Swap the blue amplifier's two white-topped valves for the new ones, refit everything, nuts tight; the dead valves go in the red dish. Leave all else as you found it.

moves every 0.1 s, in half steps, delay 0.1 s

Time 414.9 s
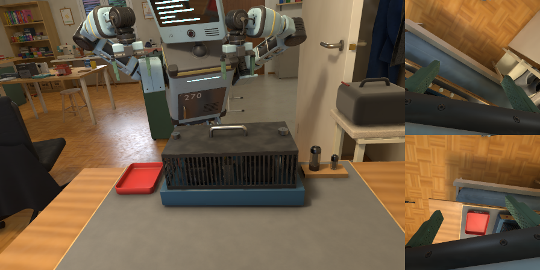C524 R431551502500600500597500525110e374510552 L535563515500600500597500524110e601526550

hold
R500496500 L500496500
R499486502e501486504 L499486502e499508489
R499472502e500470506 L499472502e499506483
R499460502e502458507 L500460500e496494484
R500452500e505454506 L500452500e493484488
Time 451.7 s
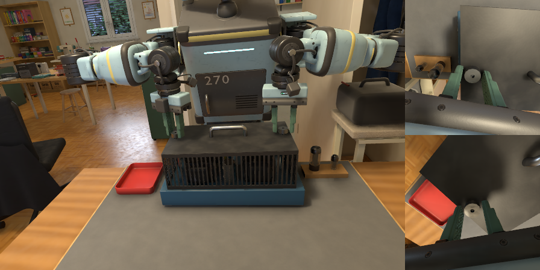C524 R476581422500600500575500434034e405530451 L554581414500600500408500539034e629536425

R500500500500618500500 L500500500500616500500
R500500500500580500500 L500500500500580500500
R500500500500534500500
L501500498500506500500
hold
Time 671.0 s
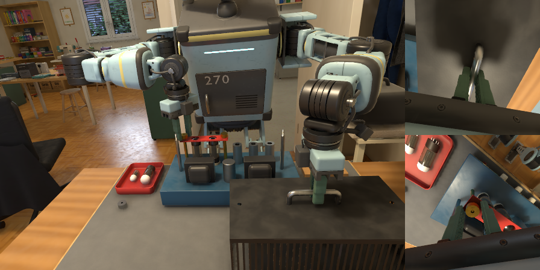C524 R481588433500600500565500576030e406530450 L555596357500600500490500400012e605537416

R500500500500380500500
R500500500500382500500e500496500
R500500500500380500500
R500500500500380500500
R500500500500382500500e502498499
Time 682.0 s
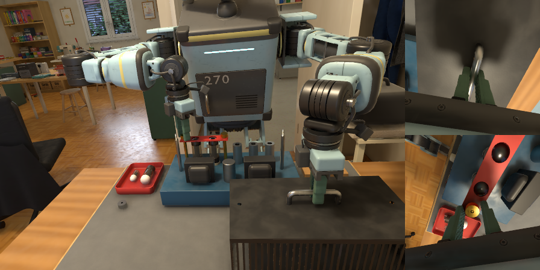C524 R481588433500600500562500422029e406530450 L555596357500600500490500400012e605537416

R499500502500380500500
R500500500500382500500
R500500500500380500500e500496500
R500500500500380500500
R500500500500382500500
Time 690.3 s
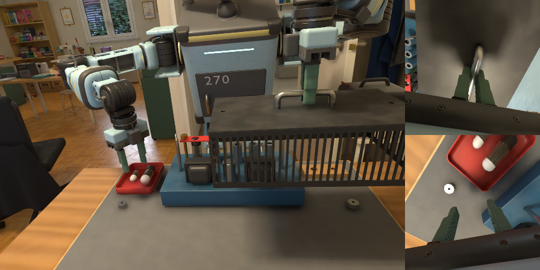C524 R444600409501600501562499579050e393535466 L549543367500600500489500401012e603509418

R453566469498444499500 L447488582e506482508
R465546477498458499500 L446494584e499488504
R477530485498474499500 L444498584e493492502
R490512491498488501500 L444496584e487486502
R498504499 L444498584e479488500
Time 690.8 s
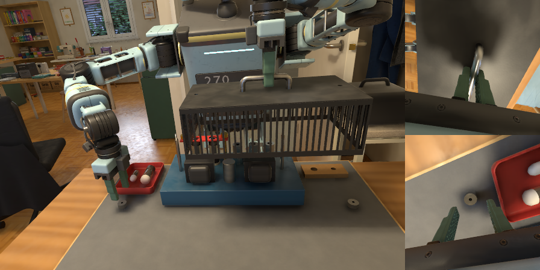C524 R433615401500600500522500598050e394540466 L535540389501600500489500401012e603503420

L444498586e475486501
R499500502500500500500 L444500584
L445506582
L452522571
L468554547
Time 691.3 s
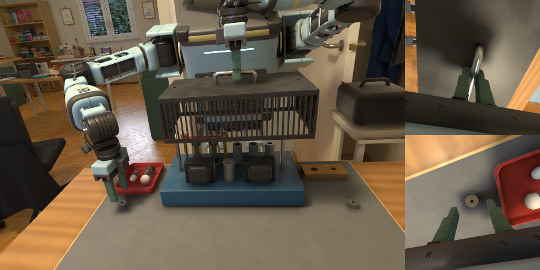C524 R432616401500600500520500598050e394540466 L521541412501600500489500401012e596500420

L485582523e493534488
L496596505e502544486
L500592500e504546487
L502582501e501552488
L502566501
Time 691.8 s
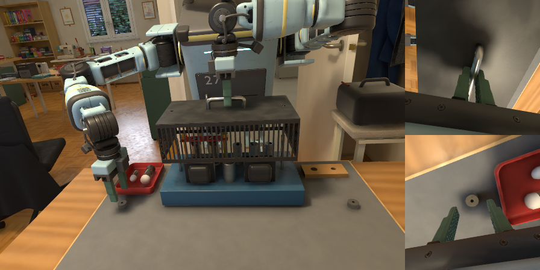C524 R432616401500600500520500598050e394540466 L516562419500600500489500401012e593509417

L500548500
L500528500
L500510500
hold
hold
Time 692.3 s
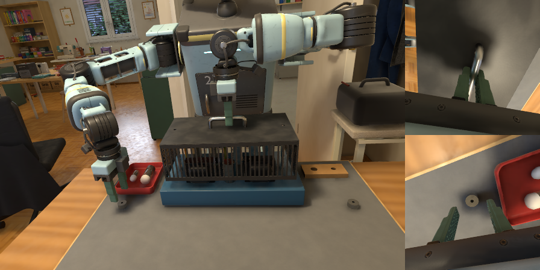C524 R432616401500600500520500598050e394540466 L517574419500600500489500401012e593517415

hold
L500500500
L500504500
L500506500
L500506500
L500508500
L500508500
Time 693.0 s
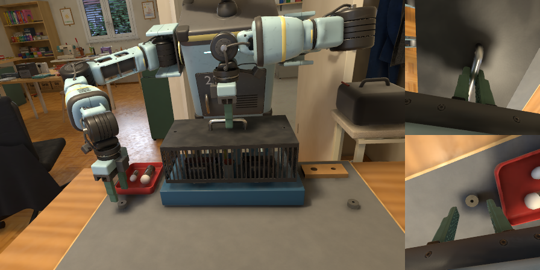C524 R432616401500600500520500598050e394540466 L517576419500600500489500401012e593518415

L500508500
L500508500
L500508500
L500508500
L500508500
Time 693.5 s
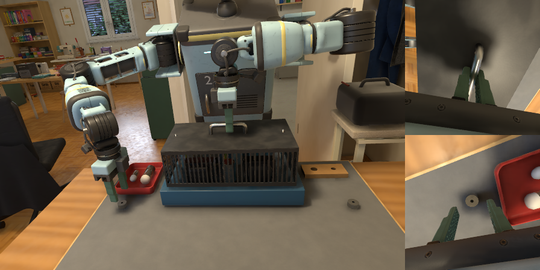C524 R432616401500600500520500598050e394540466 L517579418500600500489500401012e593520415

L499508502
L499504502
L500500500
hold
hold
L502502501500498500539
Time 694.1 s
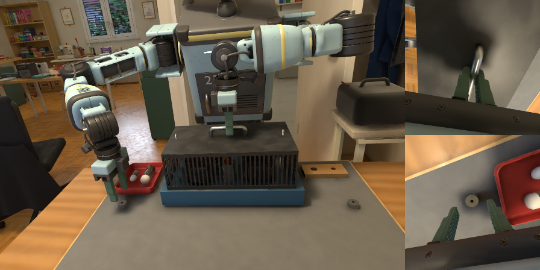C524 R432616401500600500520500598050e394540466 L516581419500600500489500401012e593521414

hold
hold
hold
hold
hold
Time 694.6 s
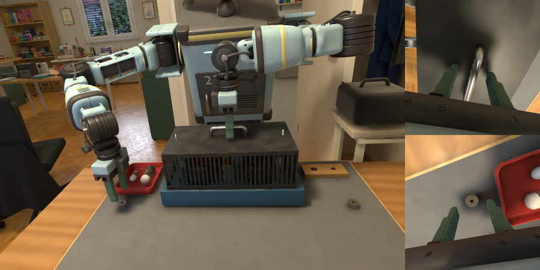C524 R432616401500600500520500598050e394540466 L517581419500600500489500401051e593521414

L500494500
L501478498
L510458495
L531444486500498500500
L557446477500496500500e553468511
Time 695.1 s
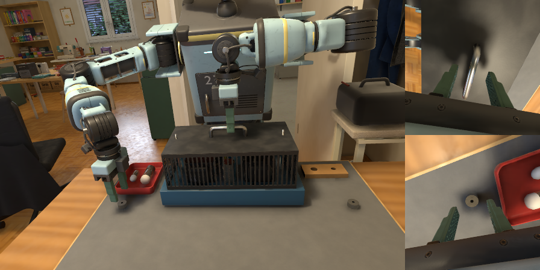C524 R432616401500600500520500598050e394540466 L517577418500600500489500401051e594519415

L580468467500494500500
L595492461500494500500
R501498498 L598508458500494500500
L597518460500492500500
L597522462500492500500e580512532
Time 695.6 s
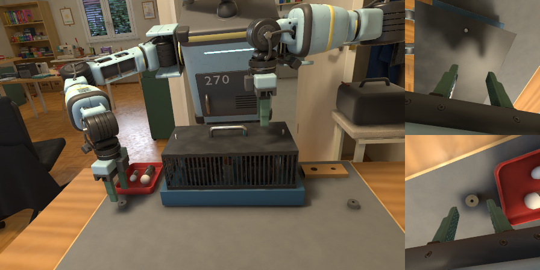C524 R432615401500600500520500598050e394541466 L541571408500600500495500400051e615517419

L597526460500494500500
L597530460501494498500
L592538462501492498500
L585552465500492500500
L576566468500492500500
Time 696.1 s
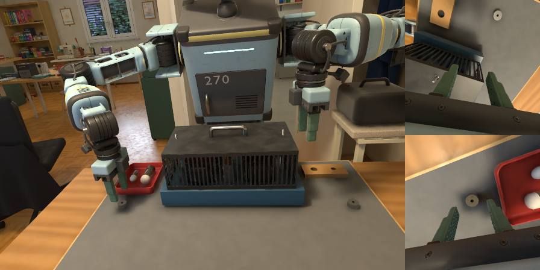C524 R432615401500600500520500598050e394541466 L566579397500600500502500400051e634523428

L569578472501492498500e534530525
L560582474498492499500e525528520
L557588475498494499500e522532519
L557586477498494499500
L554582478500492500500
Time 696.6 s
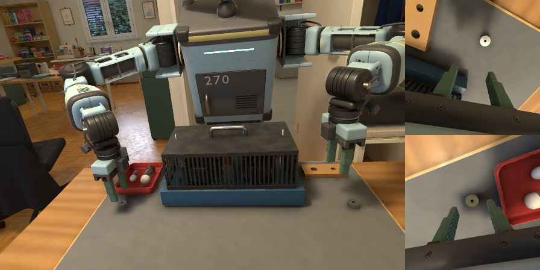C524 R432615401500600500520500598050e394541466 L583601389500600500509500400051e643532434

L547574481500494500500
L536554485498496499500
L524534490
L512516495500498500500
hold
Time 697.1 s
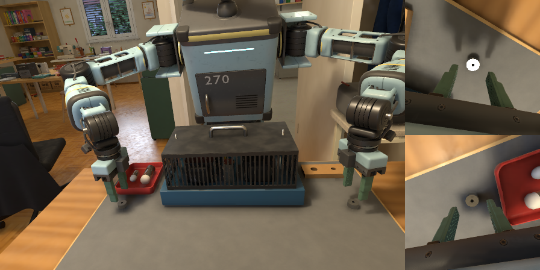C524 R432615401500600500520500598050e394540465 L592616385500600500513500401051e645539437

hold
hold
hold
R500520500500500500489 L500520500500500500489
R498542499 L500540500
R498550499 L500550500e492514493
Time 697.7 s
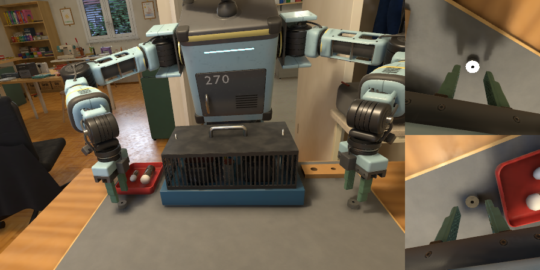C524 R432618401500600500520500598039e394541465 L592619385500600500513500401040e645540436

R501542498 L500542500
R500526500 L500524500
hold
hold
hold
R500500500500500500461 L500500500500500500461
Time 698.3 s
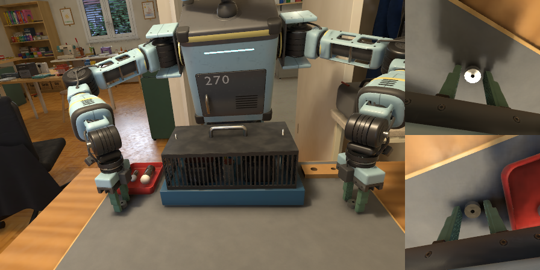C524 R432626401500600500520500598039e395545464 L592626385500600500513500401040e644542435

hold
hold
hold
R500496500 L500496500
R504480501 L498480501
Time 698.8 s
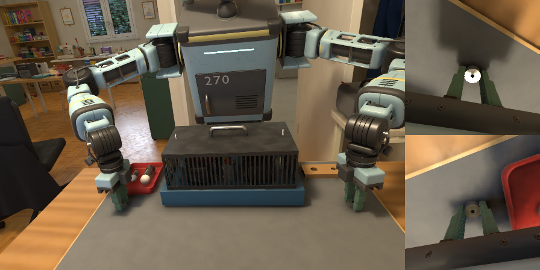C524 R432626401500600500520500598025e395545464 L592626385500600500513500401026e644542435

R507460504500496500500 L494460505500496500500
R516444509500478500500e493472504 L486444511500478500500
R524438511502456501500e496468501 L477438516500456500500
R533434514502430501500e496470501 L469434520500430500500
R539434518502412499500e496474501 L465436525500410500500
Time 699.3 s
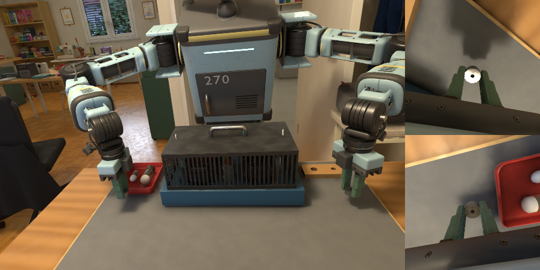C524 R435615403500600500504500600025e394540465 L589615387500600500529500404026e645538436

R542430521501404498500e499472498 L461432528500404500500
R546426522500404500500e502470494 L456426529500404500500
R550424523500404500500e505470491 L456424531500402500500
R550424523500404500500e508470488 L456424531499402502500
R546426522500404500500e510470486 L457426531501402502500
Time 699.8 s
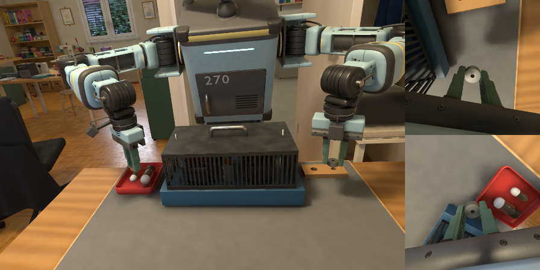C524 R447596408500600500427500568025e394532464 L579596395501600500592499460026e644532435

R542434521500402500500e510476486 L461434528502400501500
R542442519502402501500e513474483 L461440526500400500500
R553442524502410501500 L453442534500410500500
R566438530501418498500 L443438539499420502500
R571454535501418498500 L438452547501418502500e461470476
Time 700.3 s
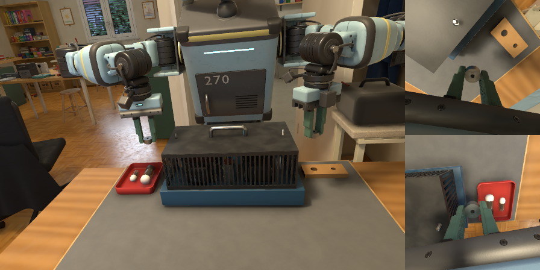C524 R459578414499600500401499487025e397525460 L568578403500600500589500545026e640524431

R570468533500416500500 L439466545502414501500e459470476
R557480527500430500500 L450480535500428500500e464478479
R542486521500448500500e523490480 L463488527500448500500e473484484
R522492511501472498500e511490491 L479492515499472502500e485488495
L491496504499488502500e494494498
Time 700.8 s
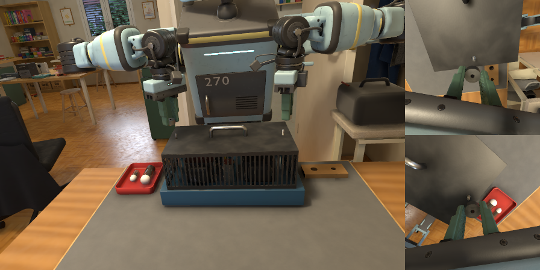C524 R475570422499600500430499428025e405522452 L555570414500600500543500590026e631518426

L500504500
hold
R500502500
R500514500 L502514501
R500528500 L500530500
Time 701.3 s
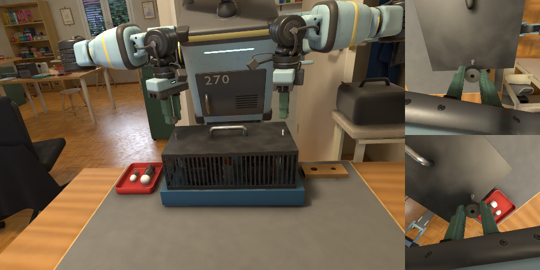C524 R476569422500600500434500425025e405521452 L554570414500600500538500593026e630517426

R501536498 L500538500
R500536500 L500536500
R500530500 L502530501
R500522500 L502522501
R500518500 L500518500
